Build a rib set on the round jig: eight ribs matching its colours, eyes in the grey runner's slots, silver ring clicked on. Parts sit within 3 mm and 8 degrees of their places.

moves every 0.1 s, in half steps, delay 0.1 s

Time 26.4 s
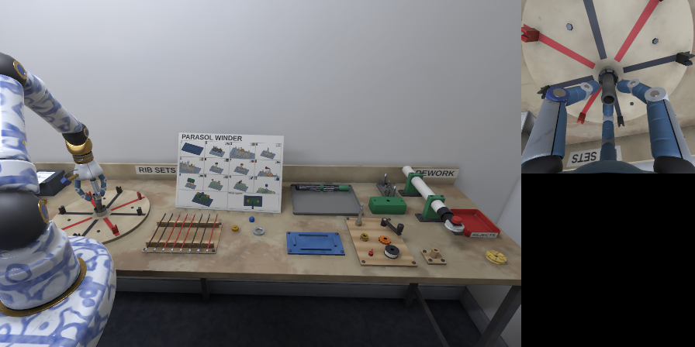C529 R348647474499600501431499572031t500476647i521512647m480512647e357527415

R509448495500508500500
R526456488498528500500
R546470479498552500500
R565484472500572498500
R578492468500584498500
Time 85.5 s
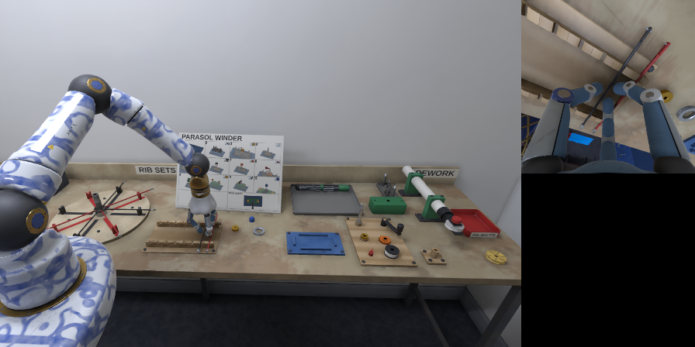C529 R453663444501600500600499497019t500482646i515509646m485509646e395543431

Rt500504500i496497500m504497500
Rt500504500i496497500m504497500
Rt500504500i496498500m504497500
Rt500504500i495498500m504497500
R500500500t500499500i495497500m505497500
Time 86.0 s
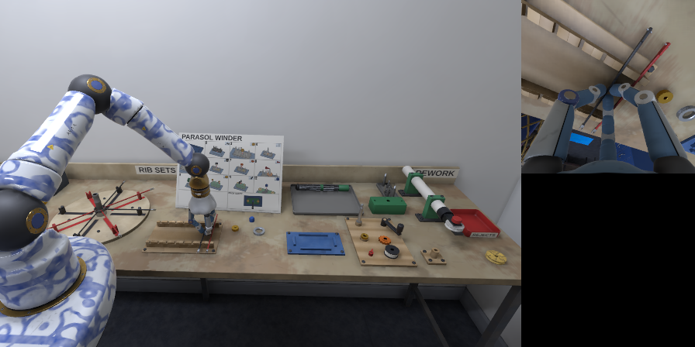C529 R453663444501600500600499497006t500488647i509505647m491505647e395543431

Ri495497500m500500499
Rt500507496i493495495m507495495
Rt500514493i486491489m515491489
Rt500518491i482489485m520489486
hold
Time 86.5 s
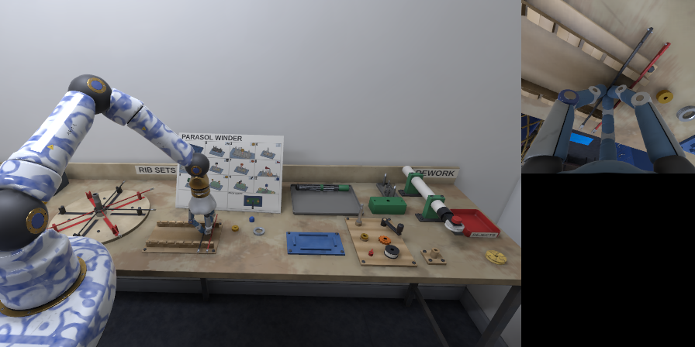C529 R453663444501600500600499497000t500489646i505504646m494504646e395543431

R500490500
R500472500
R494448501500494500500
R481422503500484500500
R473400506500474500500e452438462
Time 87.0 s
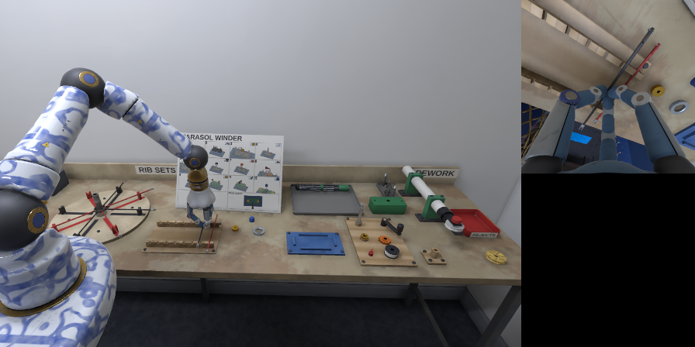C529 R452655444501600500600499501000t500490646i505504646m494504645e393539429

R467384505498466500500
R461376506498462500500
R458374507498460500500
R450388510498450502500
R433410513498432502500e467448432
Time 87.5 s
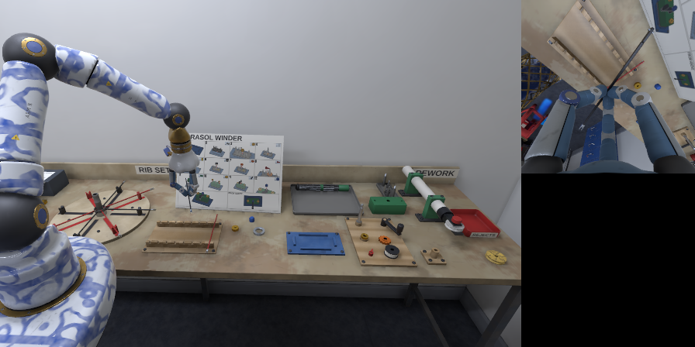C529 R442622446502600501594498535000t500490646i505504646m494504645e381519413

R418440517498418500500
R408474519498410500500
R403494520498406502500
R403500522498404502500
R403500520500404502500
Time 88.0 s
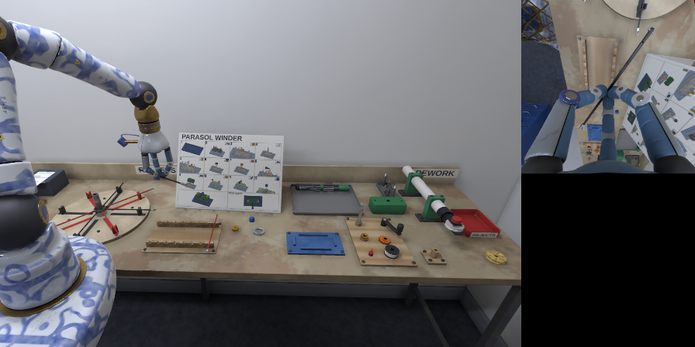C529 R418612452501600501538499592000t500490646i505504646m494504645e374508397

R404500519500404502500
R405498521500406500500e486496484
R405498521500406500500e483498491
R403500520500406502500e487500496
R403500520500404502500
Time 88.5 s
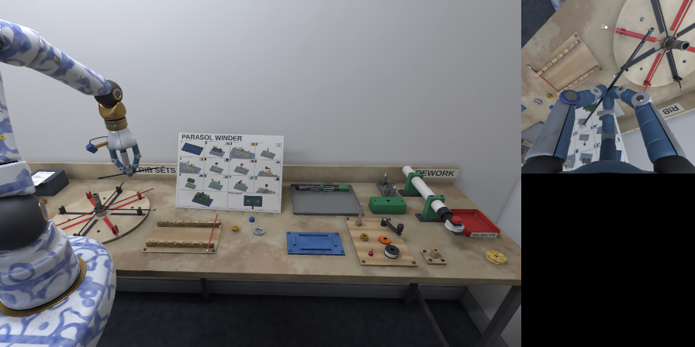C529 R391612457501600501450500586000t500490646i505504646m494504645e371506391

R405500521500404500500
R405500521500406500500
R405500521500406502500
R405500521500406502500
R405500521502406502500
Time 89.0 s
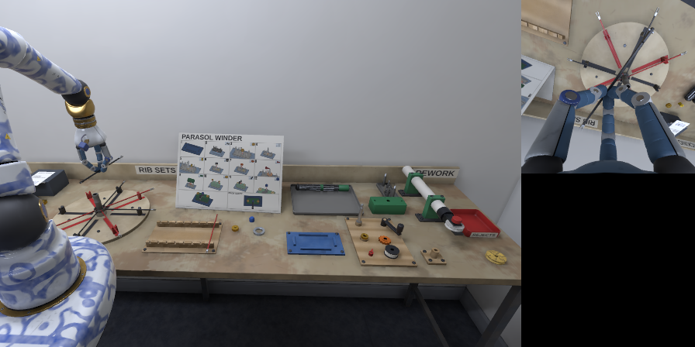C529 R364612463501600501401500513000t500490646i505504646m494504645e367507392

R403498520502404502500e477516518
R405500521500404502500
R406502519500406500500
R416512519502414502500
R428532517502426502500
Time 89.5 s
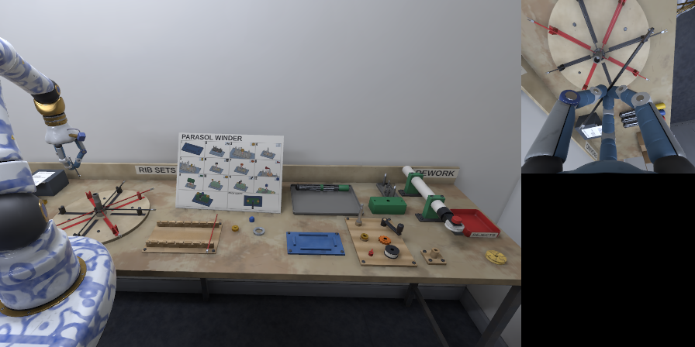C529 R338613469500600500429500430000t500490646i505504646m494504645e361512399

R445550513502440502500
R464560510502456502500
R477564506502470502500
R485562506500478500500e482530523
R487560504500482500500e482530523
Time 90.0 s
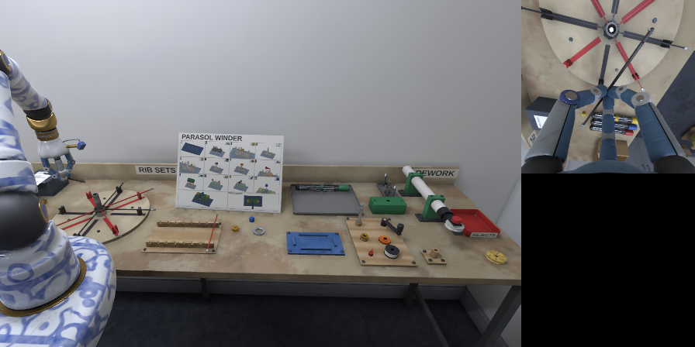C529 R326628472499600500468500405000t500490646i505504646m494504645e356521408

R487558504502482502500e486528522
R489558504502482502500e488530524
R487558504500482500500
R487558504500482500500
R487558504502482500500
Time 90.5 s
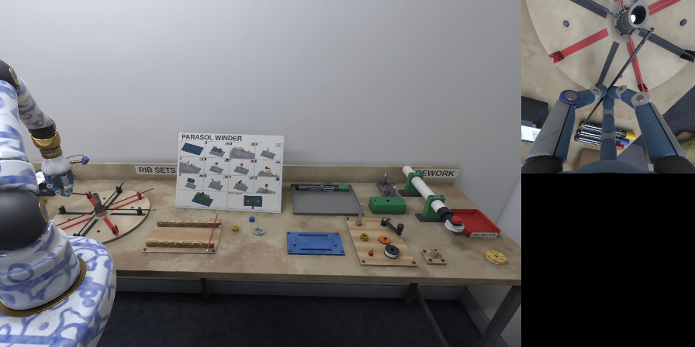C529 R322644473499600500485500401000t500490646i505504646m494504645e352530415

R488552502502484500500
R489544502500486500500
R493528503500490502500
R498512500
R500502500502500500500
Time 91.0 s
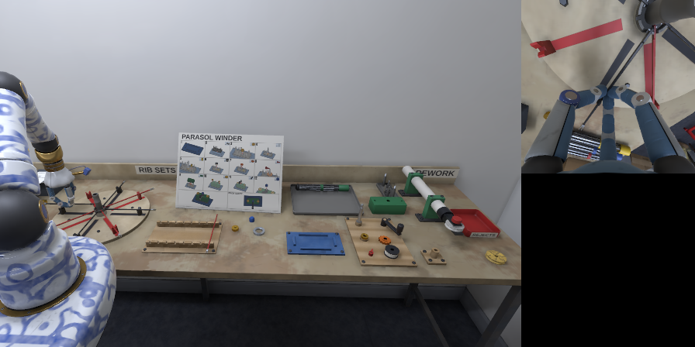C529 R320655474498600500498500400000t500490646i505504646m494504645e350538420

hold
hold
R502498500
hold
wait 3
R504504499
